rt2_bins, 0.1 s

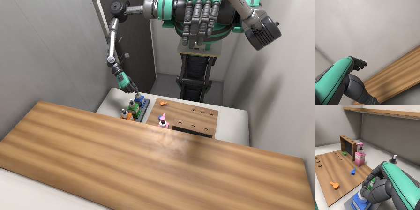R 392 -320 162, -11 51 -85, 88 45 15, 6, tips 17 31 124, 16 60 126, 7 44 68, -10 42 60, -22 41 54. L 582 2 624, 50 0 -87, -87 0 -50, 96, tips 15 12 123, 21 -106 124, 4 -106 125, -13 -107 122, -28 -104 102. Base. Camera 980 46 855, -57 -23 -78, -28 96 -8

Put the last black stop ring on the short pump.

0 128 128 128 128 128 128 255 128 128 128 128 128 128 128 128 128 128 128 128 128 128 128 128 128 128 128 128 128 0 128 128 128 128 128 128 128 128 128 128 128 128 128 128 128 128 128 128
